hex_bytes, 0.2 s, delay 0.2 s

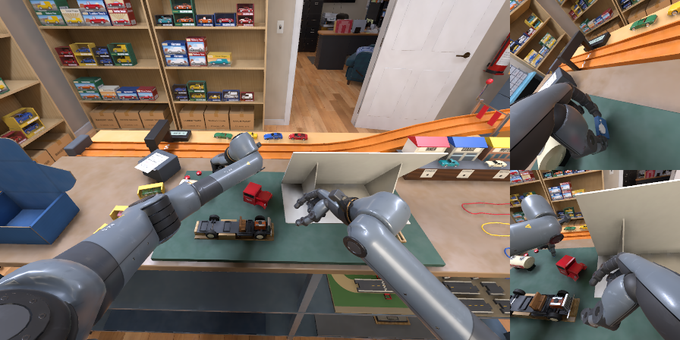R 127 473 370, -67 74 5, 21 12 97, 25, tips 17 18 124, 26 75 125, 6 44 75, -13 40 66. L -123 569 637, -7 100 -4, 80 3 -60, 17, tips 17 -22 124, 25 -68 125, 6 -44 67, -13 -41 59. Base. Camera 616, 0 65 76, 100 0 0

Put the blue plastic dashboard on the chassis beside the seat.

800800800800800800BE48008008008008008008008008008008008007A289A6BF833819AC0F9D800800800800800800800800800800800800800800800
